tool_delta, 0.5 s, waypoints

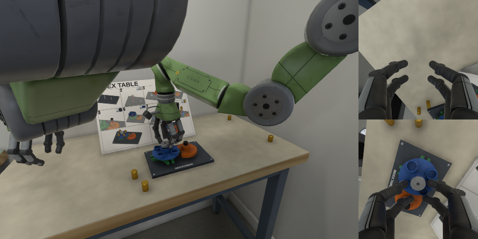R -48 295 535, 0 100 0, -70 0 71, 39, tips 19 -28 146, 18 27 147, -18 17 144, -18 -18 144. L -404 261 410, 0 100 0, 14 0 99, 43, tips 18 30 146, 18 -30 146, -18 -30 146, -18 30 146. Base. Camera 1183, -1 37 93, 100 3 0

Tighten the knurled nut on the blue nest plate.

R510516500500500370501t500500500i500501499m500509502r500491502 L500500500500500500501i500500501m500500501r500500501 B500500500
